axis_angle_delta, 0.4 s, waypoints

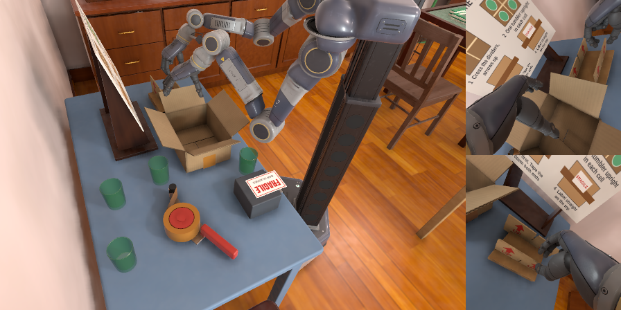R 602 -165 133, 0 0 -100, 77 63 0, 20, tips 15 30 124, 24 64 125, 6 64 125, -10 41 66, -22 39 59. L 489 68 208, 0 0 -100, -100 0 0, 96, tips 15 12 123, 21 -106 124, 4 -106 125, -13 -107 122, -28 -104 102. Base. Camera 223 934 825, 6 -69 -72, -99 -15 7

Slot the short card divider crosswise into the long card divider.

right position: 0.1 0.3 -4.0; gripper: 2.0; thumb: 0.0 0.0 0.0; index: 0.0 0.1 0.0; middle: 0.0 0.0 0.0; ring: 0.0 -0.1 0.0; little: 0.0 0.0 0.1
left position: 0.0 0.1 0.0; rotation: -0.54 -0.84 -0.02 0.1
base: 0.0 0.0 0.0
